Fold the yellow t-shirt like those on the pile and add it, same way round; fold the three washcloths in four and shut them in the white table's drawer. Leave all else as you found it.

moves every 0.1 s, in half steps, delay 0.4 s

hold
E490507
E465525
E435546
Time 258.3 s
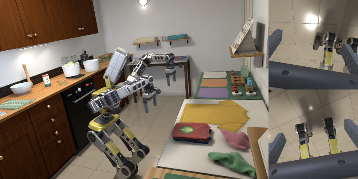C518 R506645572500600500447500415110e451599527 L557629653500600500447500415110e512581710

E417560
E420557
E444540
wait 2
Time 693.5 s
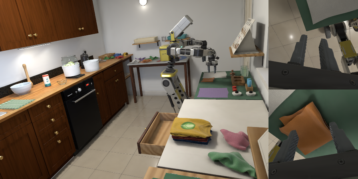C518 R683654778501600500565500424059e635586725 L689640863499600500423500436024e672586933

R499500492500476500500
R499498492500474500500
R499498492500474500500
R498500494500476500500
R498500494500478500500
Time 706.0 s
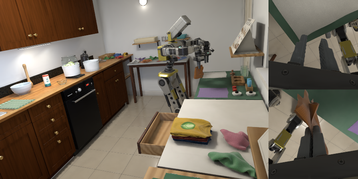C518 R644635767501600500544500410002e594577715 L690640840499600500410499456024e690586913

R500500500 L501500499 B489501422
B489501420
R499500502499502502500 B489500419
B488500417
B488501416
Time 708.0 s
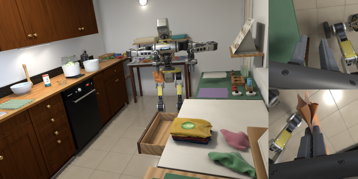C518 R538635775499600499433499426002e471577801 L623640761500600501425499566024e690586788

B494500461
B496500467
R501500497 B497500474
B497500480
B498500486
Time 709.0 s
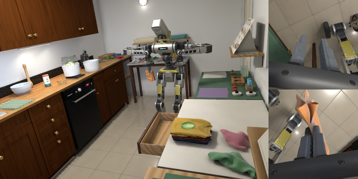C518 R519635795499600500414499448002e462577839 L597640757500600501447500585024e668586764

B531500500
B539500499
B545500499
B551500500
B557500500
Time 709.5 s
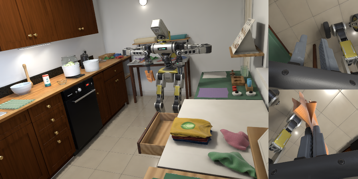C518 R516635791499600500415499448002e459577835 L593640752500600500448500585024e665586759

B561500499
B565500499
B568500499
B569500500
B570500500
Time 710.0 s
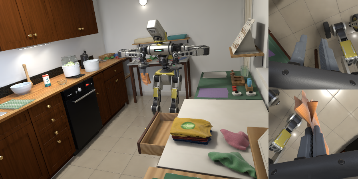C518 R503635769499600500414499448002e446577813 L580640730500600500448500586024e652586736

B570500499
B569500499
B567500499
B564500500
B560500500
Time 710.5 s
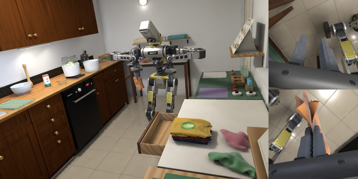C518 R483635737499600500414499448002e427577781 L561640698500600501448500586024e632586705

B555500499
B550500499
B544500500
B537500500
B529500500
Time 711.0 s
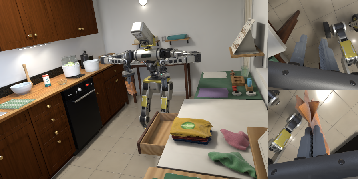C518 R464635706499600500414499449002e408577751 L542640667500600501449499586024e613586674

B521500500
B513500500
hold
B501500504
B502500511
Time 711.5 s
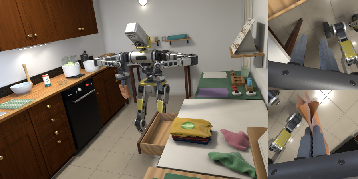C518 R452635687499600500414499449002e396577732 L529640648500600501449499586024e602586654

B504500519
B506500527
B507500534
B509500541
R502500499 B510500548
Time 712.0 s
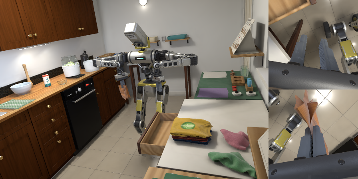C518 R452635683499600500415499447002e395577727 L529640645500600500448500585024e601586652

L502500499 B511501555
B512501560
B513501565
B514501570
B515501574
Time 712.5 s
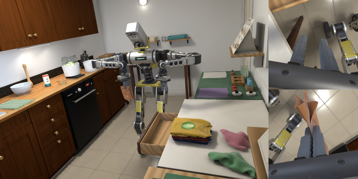C518 R458635673499600500422499438002e397577707 L540640645500600500438500578024e612586662

B515501578
L500500502 B515501580
B516501581
B517501582
R502500498 B517501583
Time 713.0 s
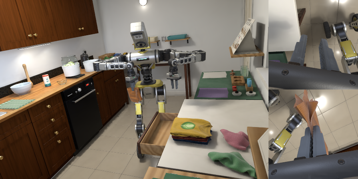C518 R478635654499600500441499419002e408577673 L564640649500600500419500559024e628586683

B516502583
B516502581
B515501579
R498500499 B515501576
B514501572
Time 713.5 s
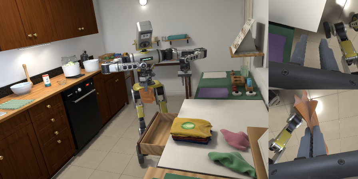C518 R505635640499600500469499405002e433577636 L588640662500600500405500531024e639586714

B514501568
B513500563
B511500558
B510501552
L500500500 B509501546
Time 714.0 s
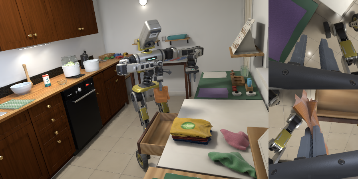C518 R534635635500600499498499400002e466577610 L607640680500600500400500502024e640586745

R500500500 B508500539
B506500531
L498500499 B505500523
B503500516
R499500499 L500500497 B501500508
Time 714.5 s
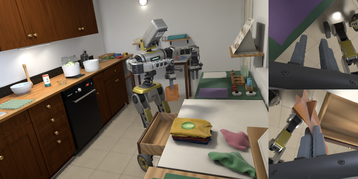C518 R555635637500600499519499402002e494577598 L617640697499600500402499480024e636586766

hold
hold
hold
hold
hold
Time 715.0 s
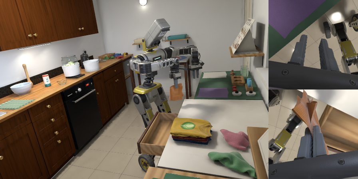C518 R563635638500600499527499404002e505577595 L620640703499600500404499473024e633586774

hold
hold
hold
hold
hold
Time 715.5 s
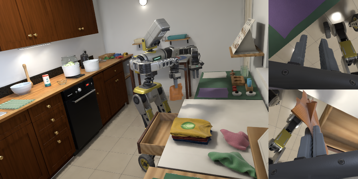C518 R562635638500600499527499404002e505577595 L620640703499600500404500473024e633586774

R494500497500504500500
R487500493500508500500
R484502490500510500500
R483502489500512500500
R481504487500514500500
R479506488500514500500
R477508486500516500500
R476510485501520501500
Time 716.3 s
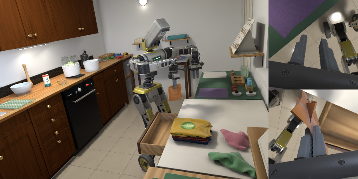C518 R560635637500600499522499402002e502577595 L620640703499600500404500473024e633586774

R474512483501522501500
R472516483500524500500
R472520483500526500500
R473522482500526500500
R473524482500526500500
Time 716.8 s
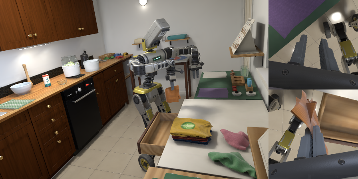C518 R554637633500600500505500400002e495578593 L620640703499600500404500473024e633586774

R474528483500524500500
R474538483500520500500
R477548483500518500500
R480554486500516500500
R486554489500514500500e484516502
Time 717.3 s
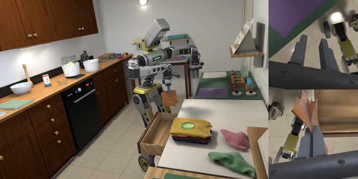C518 R546643628500600500481500402002e485581592 L620640703499600500404500473024e633586774

R490548493500510500500
R496542496
R499538496
R500534497
R499530499
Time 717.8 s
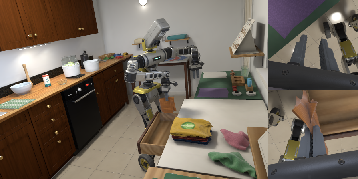C518 R541657625500600500466500406002e478586593 L620640703500600500404500473024e633586774

R499528499
R500524500
R500520500
R500512500
R500504500
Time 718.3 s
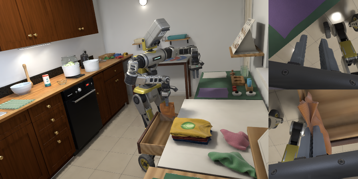C518 R540666624500600500465500406002e478591594 L620640703499600500404500473024e633586774

hold
hold
hold
hold
hold
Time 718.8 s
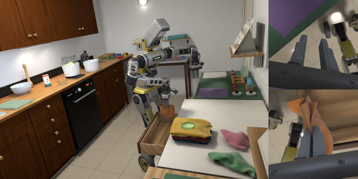C518 R540670624500600500465500406002e478593594 L620640703499600500404500473024e633586774

R500496497
R500490494500502500500
R498486493
R496486493
R496486493
R497484492
R497480489
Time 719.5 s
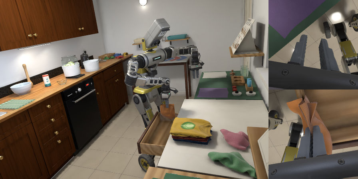C518 R540669623500600500465500406002e478592594 L620640703499600500404500473024e633586774

R496476487
R494474486
R496472484
R496472484
R496480487
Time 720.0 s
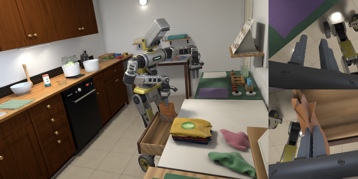C518 R539664621500600500465500406002e475590594 L620640703499600500404500473024e633586774

R497502494
R500524497
R500536500e508510500
R500538500e508510500
R501532501e506512500
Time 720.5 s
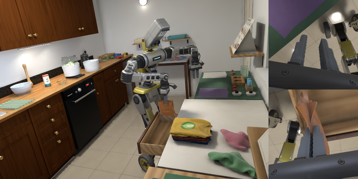C518 R538658617500600500465500406002e471587594 L620640703499600500404500473024e633586774

R502524507e508510500
R504520510
R504518513
R504514513
R504512513
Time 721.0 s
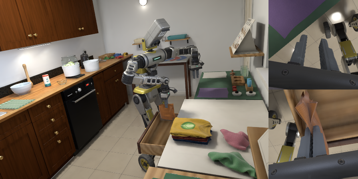C518 R538666617500600500465500406002e473590594 L620640703499600500404500473024e633586774

R503510511
R504508510
hold
R501502501
hold
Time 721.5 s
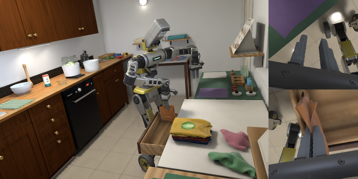C518 R539671621500600500465500406002e476592594 L620640703499600500404500473024e633586774

hold
hold
hold
hold
hold
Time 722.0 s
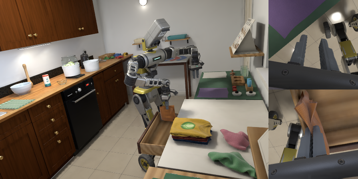C518 R539671622500600500465500406002e477593594 L620640703499600500404500473024e633586774

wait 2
R499506499
R497514494501500499500
R496516493
R494516492503500497500
R496516490506500497500
R496516484508500497500
R496514482510500496500
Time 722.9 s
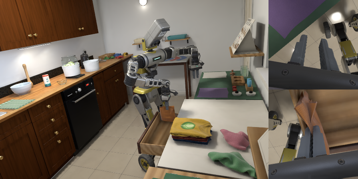C518 R539673621500600500465500406002e477593594 L620640703499600500404500473024e633586774

R493514482513500496500
R493516482514500494500
R493518479515500493500
R493520479518500493500
R493522479518500493500
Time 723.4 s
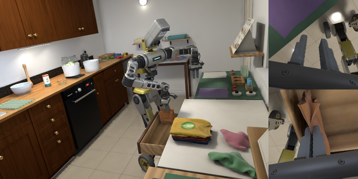C518 R538677618503600506465507407002e473594595 L620640703499600500404500473024e633586774

R493522479518500493500
R493522479520500494500
R494522480521500493500
R496520482520500491500
R494520483518500493500
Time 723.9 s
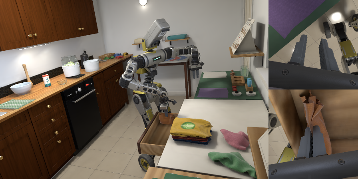C518 R536682612509597522466524409002e467596596 L620640703499600500404500473024e633586774

R494520486518500493500
R494518489518500496500
R496516487517500494500
R496514490516500496500
R496512493513500496500
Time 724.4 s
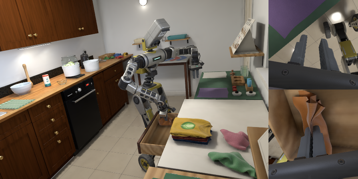C518 R534688607516591539469542415002e466599597 L620640703499600500404500473024e633586774

R497510494513500496500
R500508494511500494500
R500508497510500496500
R500506497508500497500
R500504497507500498500
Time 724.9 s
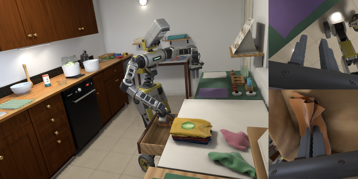C518 R533692604520583553471556423002e468605598 L620640703499600500404500473024e633586774

R499504499507500498500
R499504499
hold
R500500500
hold
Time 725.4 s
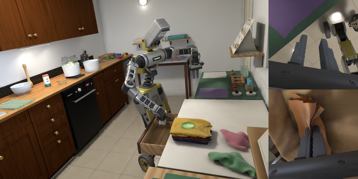C518 R532694603523577560473564428002e470608599 L620640703499600500404500473024e633586774

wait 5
R500498500
R500498500499500501511
R499498499e500488497
R499498499496500501500
hold
R500498500496500501509
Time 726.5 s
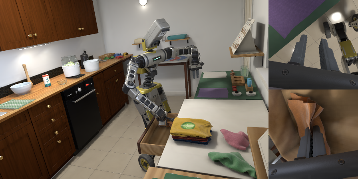C518 R532694603523576561474565429002e471609599 L620640703499600500404500473024e633586774

R500498497496500501500
R499498496494500503500
R496500490487500504500
R494502483482500507500
R493502476479500507500
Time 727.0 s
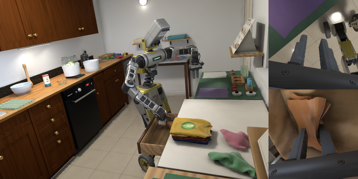C518 R532694603522578559473563427022e470607599 L620640703499600500404500473024e633586774

R490500470477500509500
R488500469475500509500
R488498466475500509500
R490496468475500509500
R490494476473500510500
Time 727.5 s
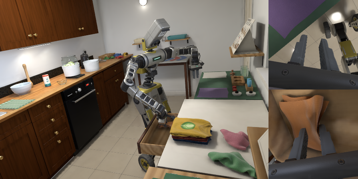C518 R531694600519585550470553421022e469604598 L620640703499600500404500473024e633586774

R494478486475500509500
R498462493477500509509
R500448497480498509500
R500442500483494506514e486466497
R503442506487486504500
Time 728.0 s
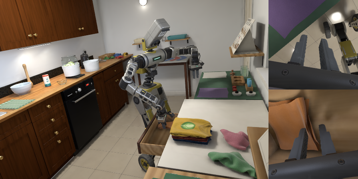C518 R528693591510596526466528410022e467599597 L620640703499600500404500473024e633586774

R507446510492478503509
R513448515493476502500
R519450521493476502500
R522452524493478502500
R522452527496480501516
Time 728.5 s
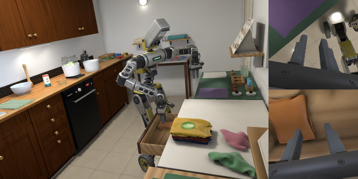C518 R528680590503600509470509405041e463591596 L620640703500600500404500473024e633586774

R522452527496480501500
R522458527496482501500
R514474517497490500500
hold
hold
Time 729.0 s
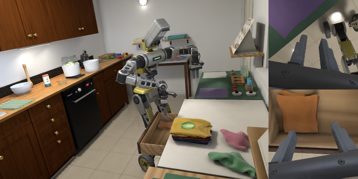C518 R533666596501600503491503400066e464587596 L620640703499600500404500473024e633586774

hold
hold
hold
B501500507
B502500520
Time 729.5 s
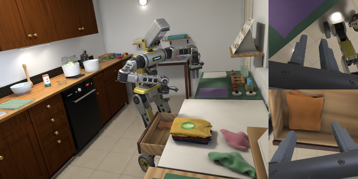C518 R536660599500600500499500400066e466585595 L620640703499600500404500473024e633586774

B503500534
R501500501 B504500547
R501500501 L500500503 B506500558
B507501566
R503500500498498501500 B507501570
B507500573
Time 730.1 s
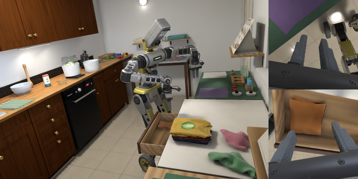C518 R542660600500600500504500400066e473585592 L621640708500600500405500467024e630586779

R500500500500500500500 B507500573
B507501570
B506501564
B505500555
B504500544
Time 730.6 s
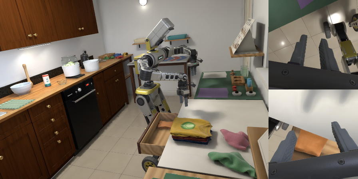C518 R570660607500600500527500404066e508585583 L622640729499600500415500447024e613586804

B503500531
R499500498 B502500517
R498500499 L501500498
hold
hold
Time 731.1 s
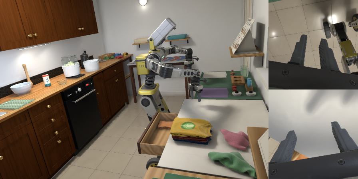C518 R598660622500600500550500414066e541585583 L618640754500600500431499428024e592586821

R500500500
hold
hold
R505498505500498500500 L507500494500504500500
R513496511500496500500 L514500488500510500500
